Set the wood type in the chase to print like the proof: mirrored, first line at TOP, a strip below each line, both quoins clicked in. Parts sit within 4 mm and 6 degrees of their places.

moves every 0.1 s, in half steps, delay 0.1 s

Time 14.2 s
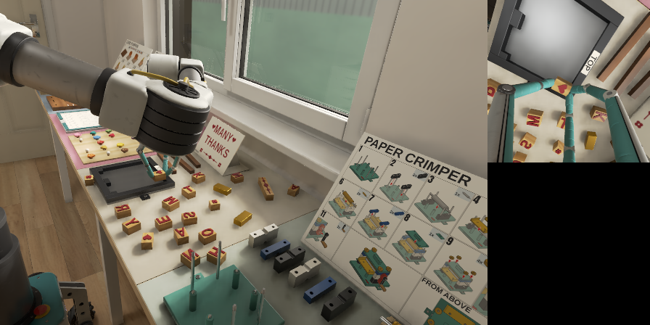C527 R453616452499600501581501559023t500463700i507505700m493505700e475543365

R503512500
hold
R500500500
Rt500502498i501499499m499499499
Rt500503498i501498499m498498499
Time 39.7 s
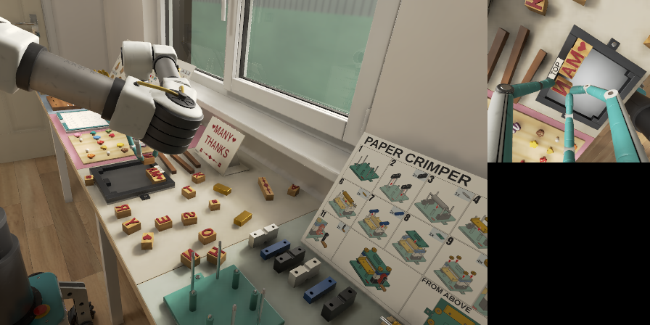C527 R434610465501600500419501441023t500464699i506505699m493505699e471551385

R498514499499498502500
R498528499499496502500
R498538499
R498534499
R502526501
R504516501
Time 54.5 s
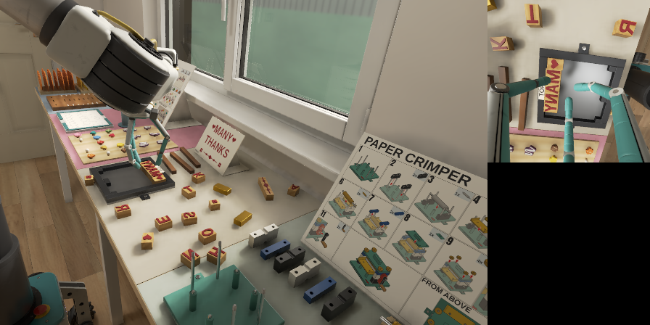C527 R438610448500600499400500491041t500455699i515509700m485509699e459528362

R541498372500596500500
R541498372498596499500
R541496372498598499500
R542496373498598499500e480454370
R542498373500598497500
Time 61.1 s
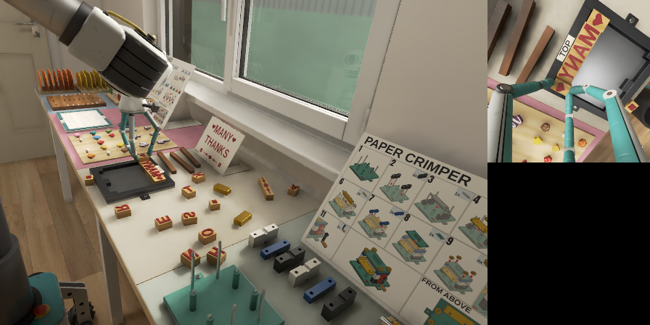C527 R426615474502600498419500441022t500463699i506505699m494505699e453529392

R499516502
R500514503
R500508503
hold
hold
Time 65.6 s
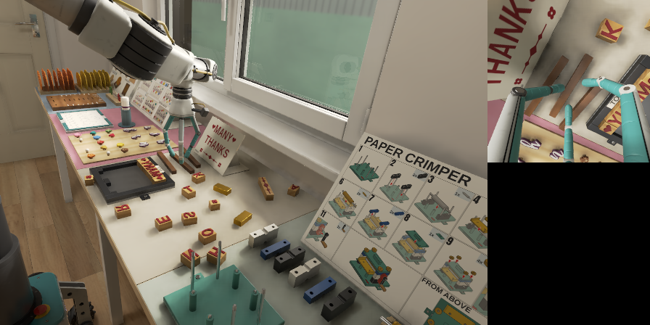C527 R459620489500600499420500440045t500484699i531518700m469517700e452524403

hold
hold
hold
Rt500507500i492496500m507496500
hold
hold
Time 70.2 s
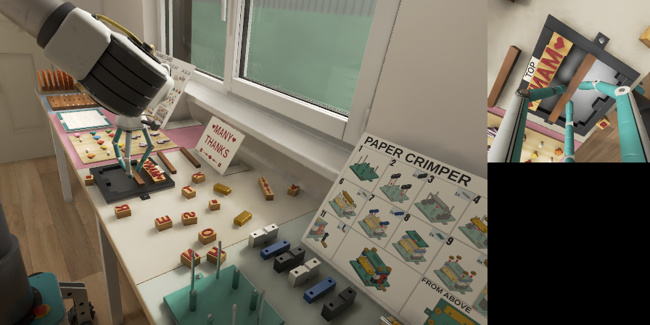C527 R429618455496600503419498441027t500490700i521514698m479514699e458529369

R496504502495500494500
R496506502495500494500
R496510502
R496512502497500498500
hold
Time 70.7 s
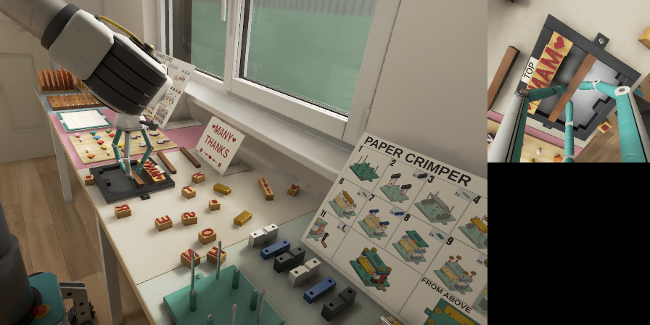C527 R429620455499600500419499441027t500490700i521514698m479514699e457530373

hold
hold
Rt500488500i509505500m491505500
Rt500491498i514508500m486508500
Rt500492497i514509500m485509500
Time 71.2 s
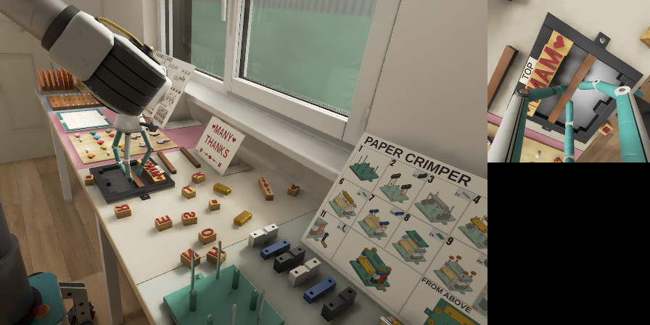C527 R429621455499600499419499441036t500485699i526515698m475515699e456530373

Rt500494499i506504500m493504500
R499498502t500497502i498498501m501499501
Rt500500502m504496501
Ri496497500
Rt500502500i498498500
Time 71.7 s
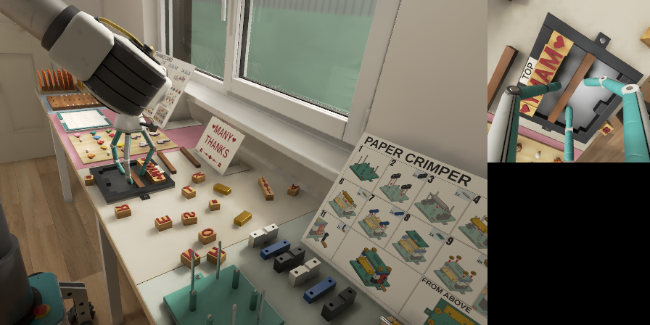C527 R429621456499600499419499441051t500479699i532519699m468519700e456530373

Ri499499500
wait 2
R497486500
R497476500
R497468500
R498470499
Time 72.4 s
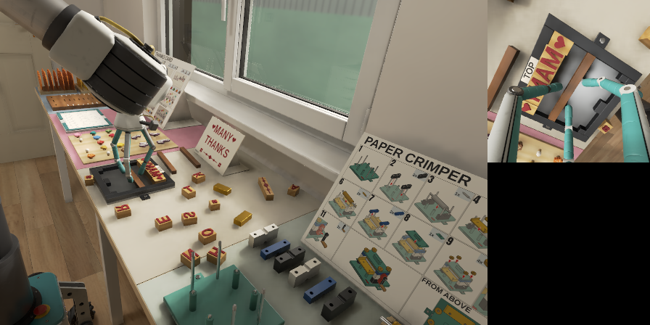C527 R429619456499600499419499441048t500480699i531518699m469518700e457529373

hold
R497488500
hold
hold
hold
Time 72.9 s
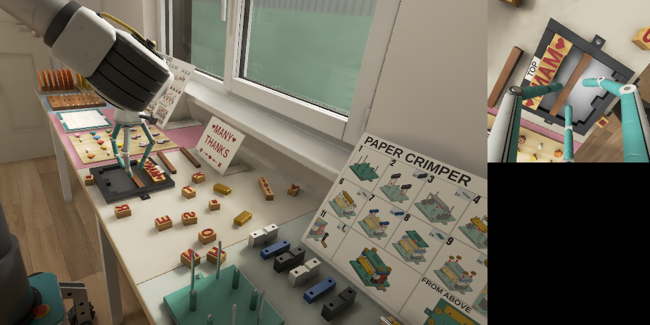C527 R429616455499600499419499441048t500480699i531518699m469518700e458528373

Rt500511501
Rt500523492
Rt500523492
Rt500522490
Rt500516494
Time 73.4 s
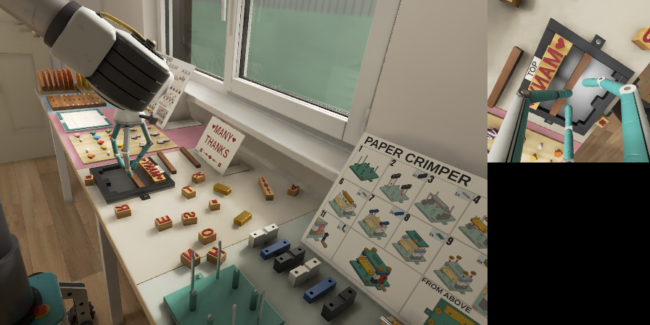C527 R429616455499600499419499441039t500507691i531518699m469518700e458528373

Rt500515494
hold
hold
hold
R499510502
R500520503501502498500
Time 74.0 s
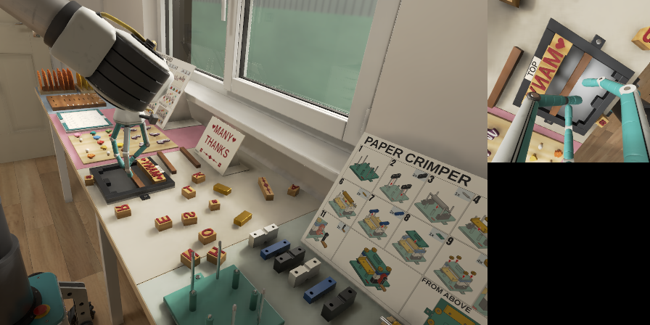C527 R429616455499600499419499441049t500522685i531518699m469518700e458528373

R502526504
R507522507
R515514511
R521506515
R525500520
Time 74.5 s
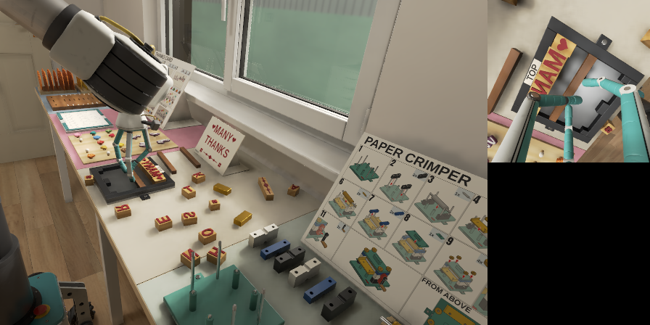C527 R431621457500600499419499442049t500522685i531518699m469518700e457530374

R525498520
R520496517
R513496512
R505496506
R497496500
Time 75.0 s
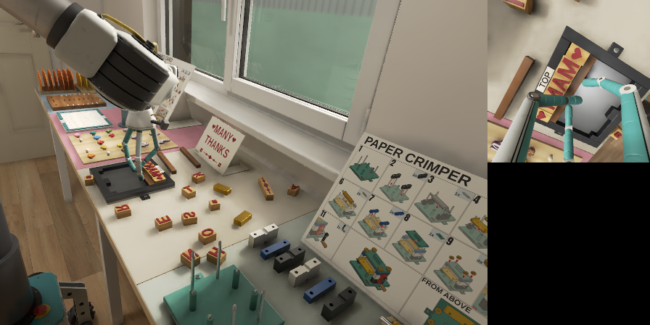C527 R436621461500600499419499442049t500522685i531518699m469518700e457529376

hold
hold
hold
hold
R497478500
R500458497500496500500
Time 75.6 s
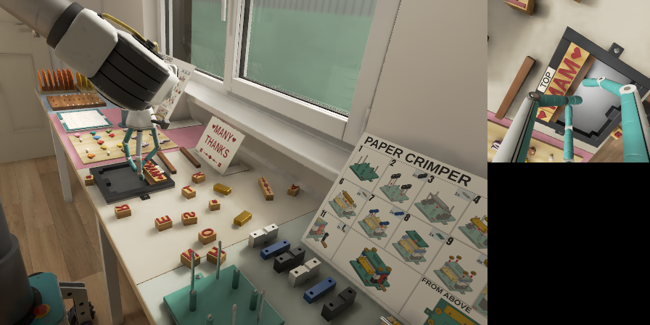C527 R436620460500600500419500442049t500522685i531518699m469518700e457529376

R514440491500480500500
R532442479500456500500
R560458464500426500500
R581478452500400500500
R595492443500384500500
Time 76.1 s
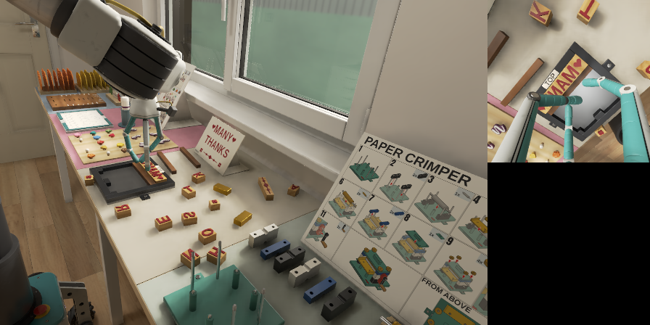C527 R443610456500600500441500420049t500522685i531518699m469518700e464520370

R599496441500378500500
R598498440500376500500
R597498441500378500500
R591500445500384500500
R583504449500394500500
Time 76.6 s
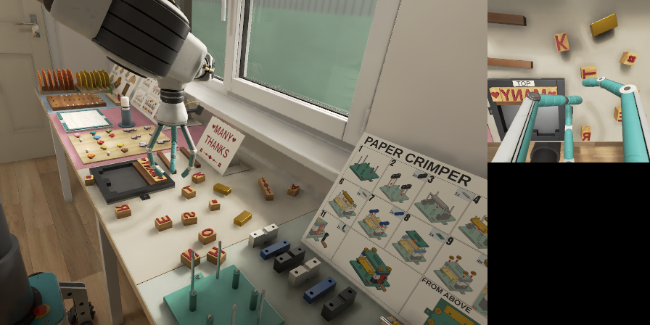C527 R465610443500600500529500404049t500522685i531518699m469518700e468509357

R563514464500420500500
R536524477500450500500
R514522491500476500500
hold
hold
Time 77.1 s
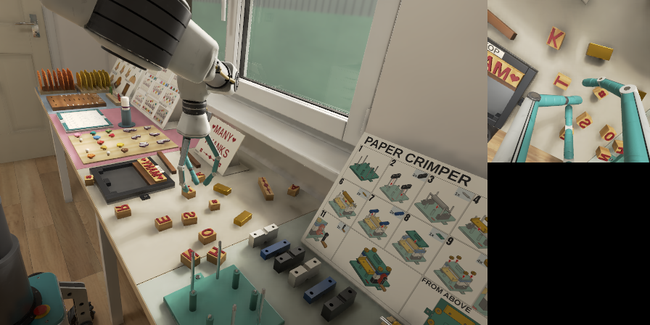C527 R476614437500600500569500428049t500522685i531518699m469518700e469508354

hold
Rt500484509i490494500m510494500
Rt500478511i487492500m514492500
Rt500479509i487492500m514492499
Rt500483505m507496500
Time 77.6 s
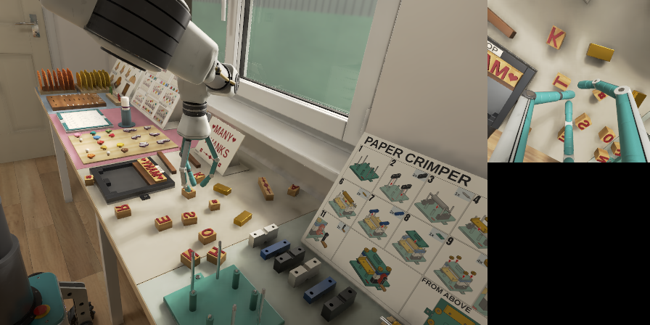C527 R476614437500600500569500428016t500501696i519511699m482511700e469508354

Rt500484503i496498500m503498500
Rt500484502
Rt500484502
Rt500484501
Rt500484501
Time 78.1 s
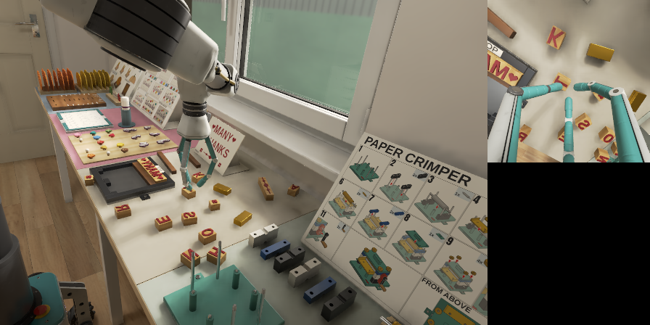C527 R476614437500600500569500428028t500474700i515509699m485509700e469508354

Rt500485500
Rt500487499
hold
Rt500496500
R497500500
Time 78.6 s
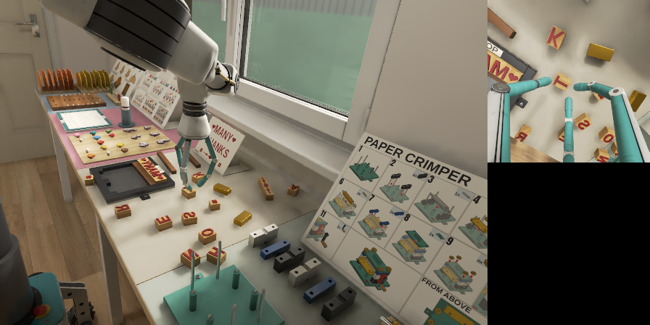C527 R476614437500600500569500428040t500456699i515509699m485509700e469508354

R497512500
R496524502
R496530502
R496526502
R496516502
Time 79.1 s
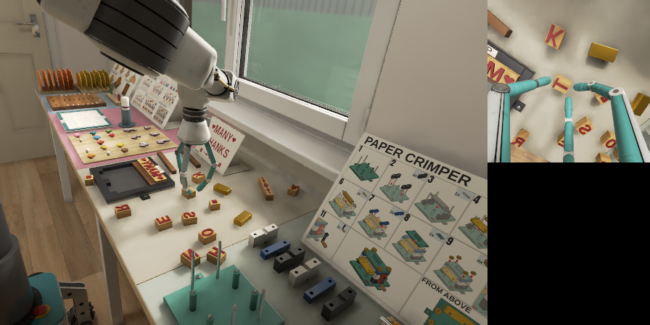C527 R476619437500600500569500428040t500455700i515509699m485509700e468511355

hold
R497500500
hold
hold
Rt500509500i492496500m508496500
hold
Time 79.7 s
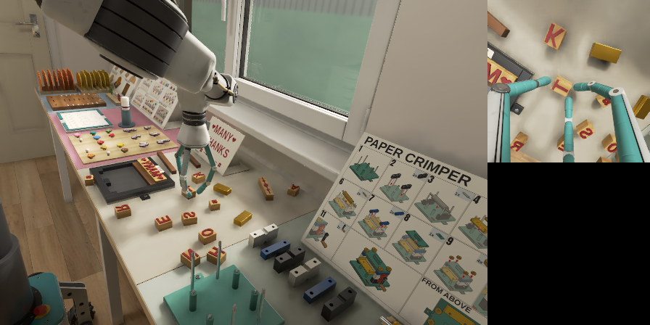C527 R476620437500600500569500428037t500457700i513508699m486508700e468511356

hold
Rt500504500i497497500m503497500
Rt500506499i497496500m504496499
Rt500509498i496494499m504494498
Rt500510498i496493498m505493498
Rt500512497i497492497m505492497
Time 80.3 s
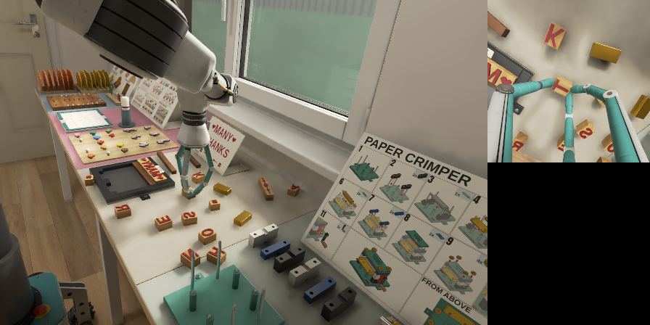C527 R476620437500600500569500428024t500463700i507506700m492505700e468511356

Rt500513497i497491496m505491497
hold
hold
hold
R497478500
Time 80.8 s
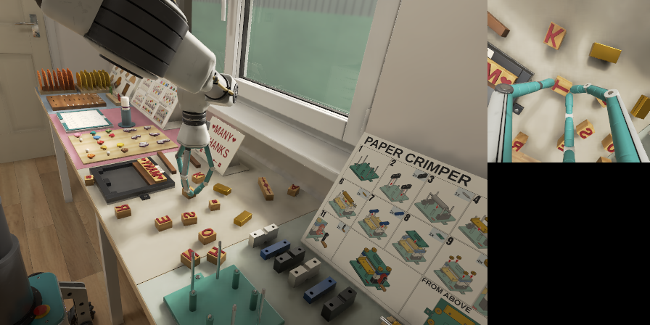C527 R476620437500600500569500428024t500463699i508505699m493505700e468511356

R494456501498504499500
R489436502500514500500
R473432503500530500500
R446448506500562500500
R420472509498592499500
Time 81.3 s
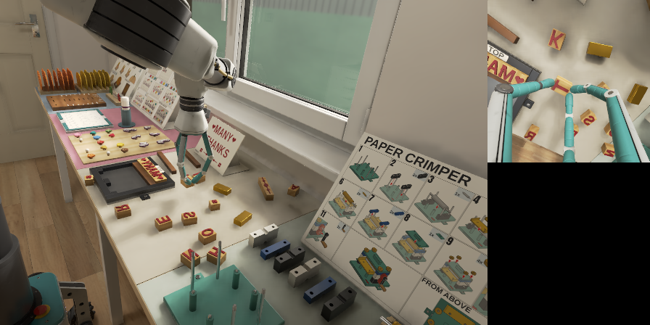C527 R472609437500600500555500417024t500463699i508505699m493505700e469507353

R401492510500614500500
R396498511500622500500
R395498508500624500500
R397498510500622500500
R401498510500618500500
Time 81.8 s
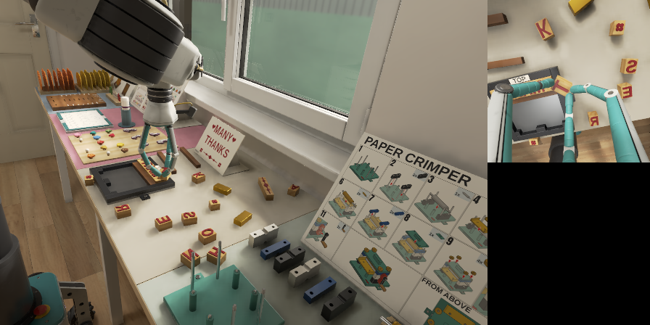C527 R450608439500600500469500405024t500463699i508505699m493505700e466515354

R410500509499608502500
R429506506497586500500
R450512504498560499500e487524508
R473510503500532500500
R487504501500514500500
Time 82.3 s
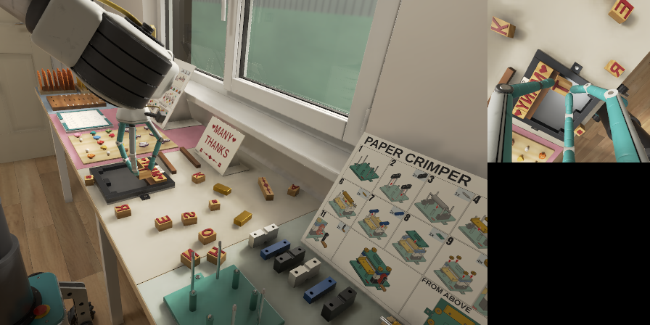C527 R436610441500600500420500439024t500463699i508505699m493505700e462522357

hold
R497498500
hold
R499502502
R500514500502500504500
R500528500504500505500
R500534500504500505500
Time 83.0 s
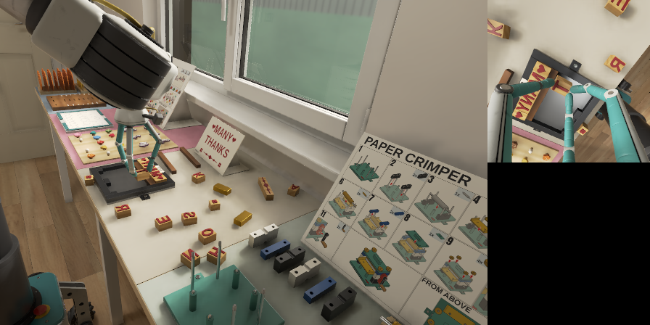C527 R436611441499600500419499441024t500463699i508505699m493505700e461523356

R500534500502500504500
R500526500
R503518500502500501500
R503508500
hold
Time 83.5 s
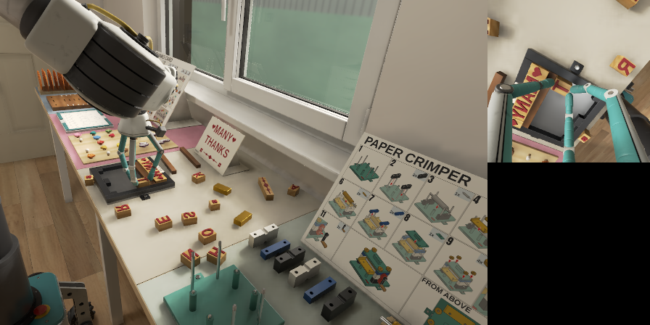C527 R436618441496600502419498441024t500463699i508505699m493505700e460525355

hold
hold
Rt500496500i510506500m490506500
Rt500494500i511506499m489506499
Rt500492500i511506499m489506499
Rt500497500i505503500m495503500
